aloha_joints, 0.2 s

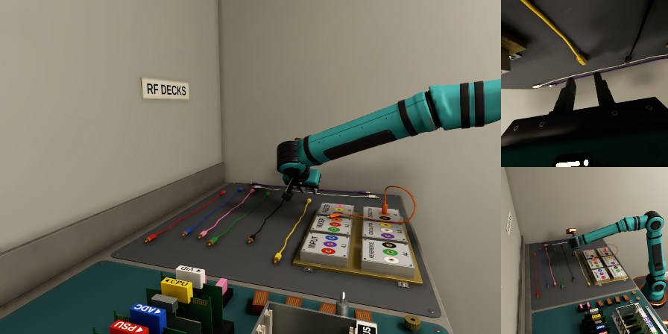R joints 12 11 101 -56 72 104, 714 -323 51, -9 -79 -61, 99 -11 0, 32. Base. Camera 520 740 342, 35 -92 -19, -93 -35 -1
[0.217, 0.196, 1.755, -0.972, 1.258, 1.819, 0.29, 0.000, 0.000, 0.000]

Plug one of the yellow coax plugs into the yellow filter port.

[0.227, 0.216, 1.790, -0.982, 1.219, 1.864, 0.29, 0.000, 0.000, 0.000]
